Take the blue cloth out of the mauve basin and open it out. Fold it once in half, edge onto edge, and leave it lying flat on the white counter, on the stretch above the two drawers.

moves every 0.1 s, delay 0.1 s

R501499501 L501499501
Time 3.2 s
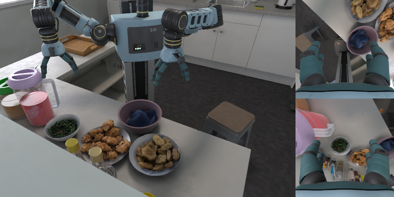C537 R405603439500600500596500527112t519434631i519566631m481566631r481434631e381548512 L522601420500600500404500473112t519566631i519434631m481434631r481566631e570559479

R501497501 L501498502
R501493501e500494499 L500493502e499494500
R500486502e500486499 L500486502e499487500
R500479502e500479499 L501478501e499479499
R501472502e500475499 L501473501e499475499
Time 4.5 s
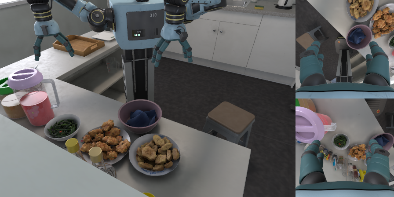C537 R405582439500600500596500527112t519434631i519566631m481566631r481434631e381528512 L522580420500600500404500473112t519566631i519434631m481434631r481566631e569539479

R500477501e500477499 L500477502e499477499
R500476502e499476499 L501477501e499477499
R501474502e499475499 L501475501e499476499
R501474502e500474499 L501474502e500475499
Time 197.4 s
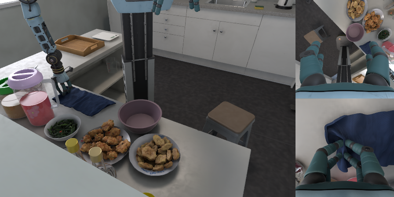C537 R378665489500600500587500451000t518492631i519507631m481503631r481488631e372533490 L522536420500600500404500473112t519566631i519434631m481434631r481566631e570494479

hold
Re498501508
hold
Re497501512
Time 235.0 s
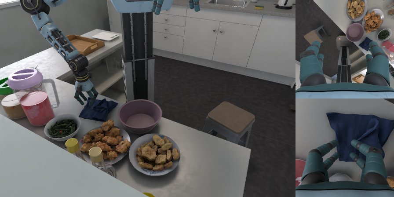C537 R420659458500600500598500481026t518478631i519521631m481520631r481479631e377547487 L522536420500600500404500473112t519566631i519434631m481434631r481566631e570494479

R500518501499499501500i500502501
R500515501
R501510501
R501504501500500500500
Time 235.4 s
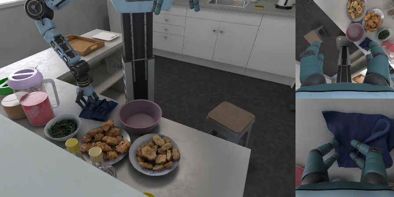C537 R420666458500600500598500482028t518478631i519522631m481521631r481478631e379553488 L522536420500600500404500473112t519566631i519434631m481434631r481566631e570494479

hold
hold
Rm500501500
Rt500505500i500495500m500495500r500505500
hold
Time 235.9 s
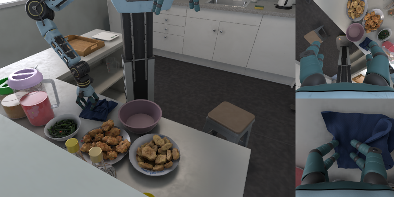C537 R420666458500600500598500482028t518478631i519522631m481521631r481478631e379554488 L522536420500600500404500473112t519566631i519434631m481434631r481566631e570494479

Ri500495500
Rt500505500i500495500m500495500r500505500
Rt500505500i500495500m500495500r500505500
Ri500495500m500495500
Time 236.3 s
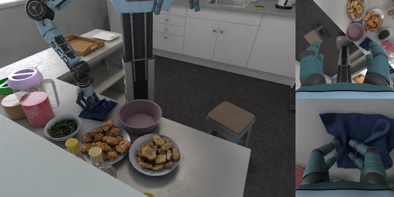C537 R420666458500600500598500482018t518483631i519517631m481517631r481483631e379554488 L522536420500600500404500473112t519566631i519434631m481434631r481566631e570494479

Rt500505500i500495500m500495500r500505500
Rt500504500i500495500m500495500r500504500
Rt500504500i500495500m500495500r500504500
Rt500504500i500495500m500495500r500504500
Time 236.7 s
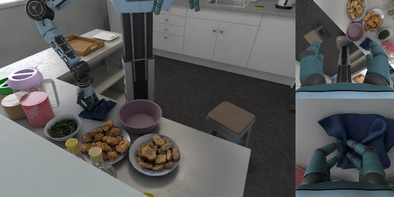C537 R420666458500600500598500482007t518489631i519512631m481511631r481488631e379554488 L522536420500600500404500473112t519566631i519434631m481434631r481566631e570494479

Rt500504500i500495500m500495500r500504500
Rt500504500i500495500m500495500r500504500
Rt500505500i500494500m500495500r500505500
Rt500504500i500498500m500494500
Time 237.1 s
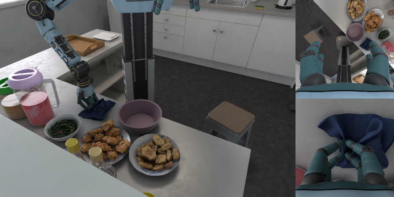C537 R420666458500600500598500482000t518492631i519508632m481507632r481491631e379554488 L522536420500600500404500473112t519566631i519434631m481434631r481566631e570494479

R500502501t500501499m500493499r500506499
Rm500497499r500508499
Rt500512494i500482491m500482490r500517491
Rt500522488i500469480m500469479r500531480
